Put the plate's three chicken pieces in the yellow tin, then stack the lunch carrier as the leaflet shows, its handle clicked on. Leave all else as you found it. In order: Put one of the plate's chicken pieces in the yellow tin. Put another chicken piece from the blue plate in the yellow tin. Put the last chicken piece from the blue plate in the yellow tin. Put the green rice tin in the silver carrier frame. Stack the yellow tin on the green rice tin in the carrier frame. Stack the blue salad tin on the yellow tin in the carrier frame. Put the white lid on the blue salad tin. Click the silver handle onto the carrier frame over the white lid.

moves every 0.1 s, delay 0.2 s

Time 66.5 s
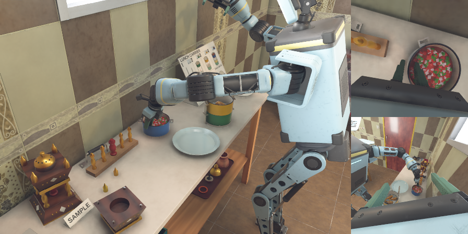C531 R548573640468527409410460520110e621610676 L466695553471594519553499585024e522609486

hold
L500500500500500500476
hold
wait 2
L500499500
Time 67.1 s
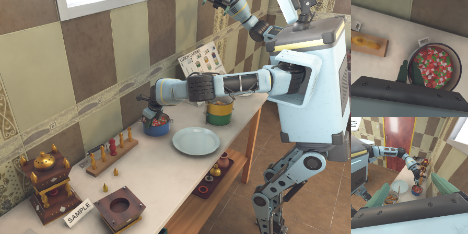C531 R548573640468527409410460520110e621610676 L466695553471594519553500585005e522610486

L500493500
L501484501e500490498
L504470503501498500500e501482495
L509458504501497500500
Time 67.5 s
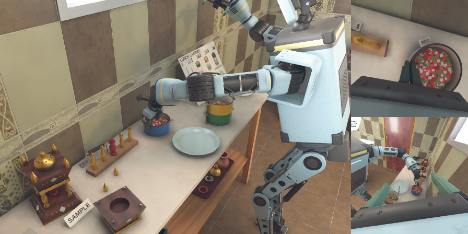C531 R548573641468527409410460520110e621610676 L466694553471594518553501585004e522608485

L515451505501496499500
L519450506502495499500
L522451507502495499500
L525452508501495499500
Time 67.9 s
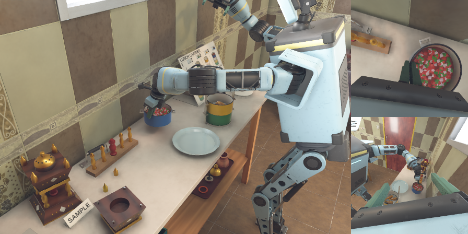C531 R548573640468527409410460520110e621610676 L470676554470594516549501587004e523598481

L528453509501496499500e505479495
L531455509502496499500e506479494
L532457509502495499500e506479496
L534458509501495499500e505479500
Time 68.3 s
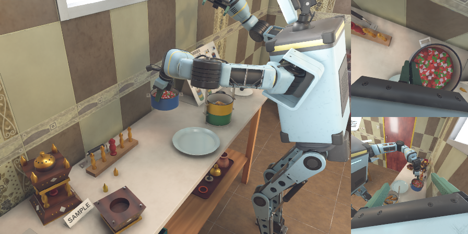C531 R548573641468527409410460520110e621610676 L482655558469594514543500590004e526589478

L536460510501495500500e506480501
L539461511501495500500e505481504
L541464511501495499500e505481506
L543467511502495499500e506479508
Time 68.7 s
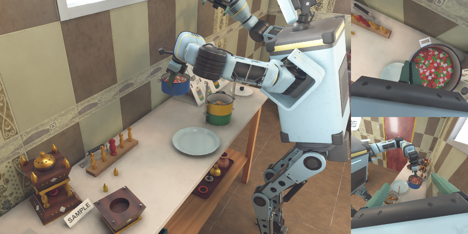C531 R548573641468527409410460520110e621610676 L497638562468594512536500593004e528580479

L545472511502496499500e507478510
L547476512502496500500
L550484511501495500500
L551489512501495499500
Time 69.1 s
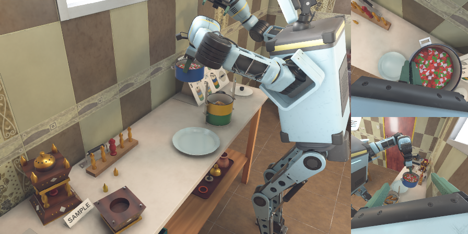C531 R548573640468527409410460520110e621610676 L516625566467594511530499595004e531571484

L551498512501496499500
L550506511502496500500e507483526
L546514509502496500500e506487527
L539519507501496499500e504492527
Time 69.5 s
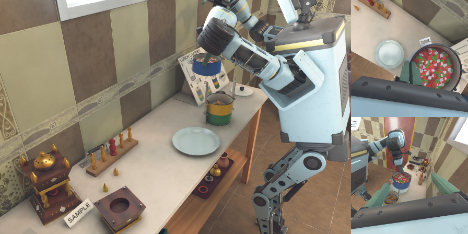C531 R548573641468527409410460520110e621610676 L535622571466594508524500597004e532565492

L528517505501497499500e503496522
L517510504e501498512
L508504501e500500504
L502500500e501499500
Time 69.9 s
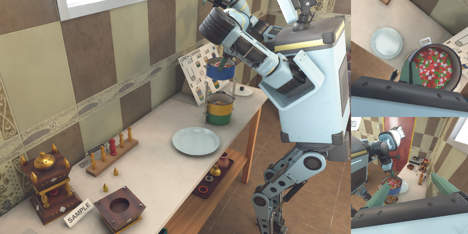C531 R548573641468527409410460520110e620610676 L552629574466594507518500598004e534560504

hold
hold
L501502499502498500500
L502508498502497500500
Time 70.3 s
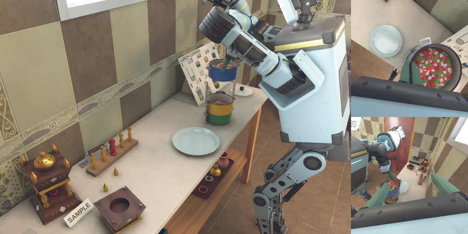C531 R548573640468527409410460520110e621610676 L554631574466594507518499598004e535560506

L502515498
L501519499
L500521499501499500500
L501521500
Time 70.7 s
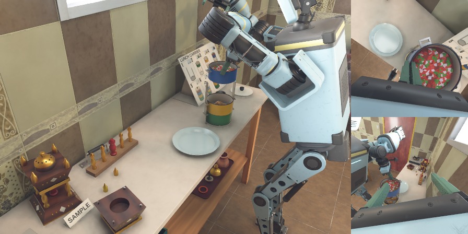C531 R548573640468527409410460520110e621610676 L555635574465594507515498599004e534561508

L501517500
L501510500
L500504500
hold
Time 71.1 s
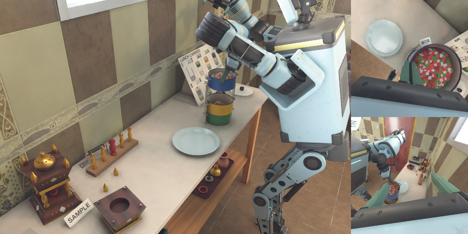C531 R548573641468527409410460520110e621610676 L555645573465594506514499599004e531566512

hold
hold
hold
L500504500e501500501
L500510500e500503504
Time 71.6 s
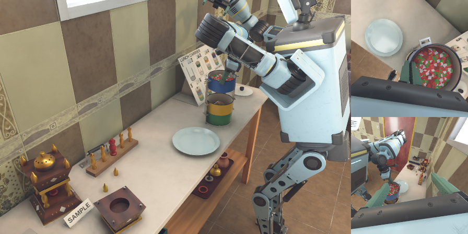C531 R548573641468527409410460520110e621610676 L554646573465594506514499599004e531566512

L501514500e498507506
L501516500e496510506
L500518500e497510507
L500520500
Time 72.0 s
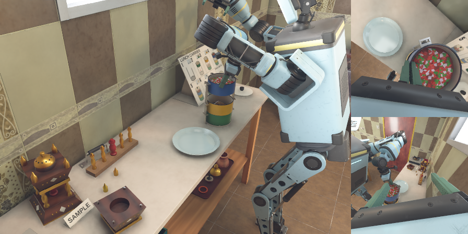C531 R548573641468527409410460520110e621610676 L554651573465594506514499599004e531568514

L501519501
L500516500
L500512500
L501509500
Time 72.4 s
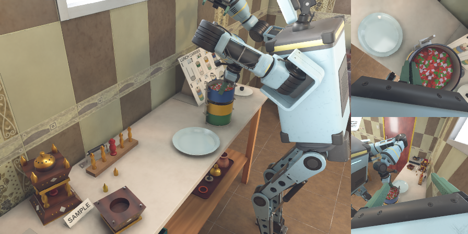C531 R548573641468527409410460520110e620610676 L554661573465594506514498599004e528574518

L501504501
hold
L500502500
hold
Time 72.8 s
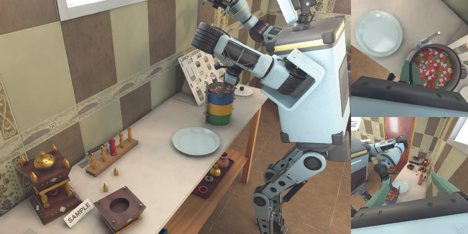C531 R548573640468527409410460520110e620610676 L555663573465594506514499599004e528575519

L500503500500500500520
hold
hold
hold
L500499499
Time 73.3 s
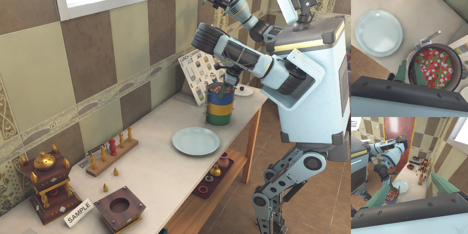C531 R548573641468527409410460520110e620610676 L555664574466594506514499599024e528576520

L500493500
L500485501
L500475501e506481490
L501465503
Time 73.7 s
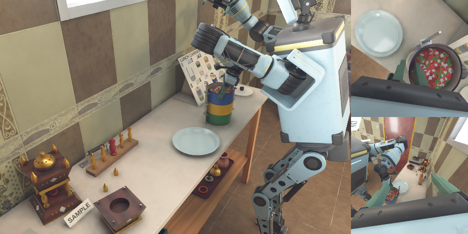C531 R548573640468527409410460520110e620610676 L554663573466594506514498599024e528575519

L504458508
L508457514
L513464521
L517474524e515484520
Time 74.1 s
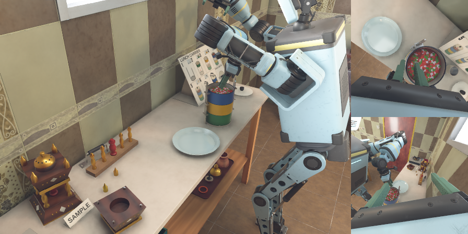C531 R548573640468527409410460520110e621610676 L555648575465594506514498599024e531567515

L515486520e512489519
L510496514
L505500507
hold
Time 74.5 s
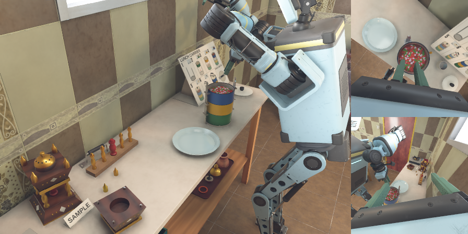C531 R548573641468527409410460520110e621610676 L562636585465594506514499599024e538560523

hold
hold
hold
B500503499
B499507496
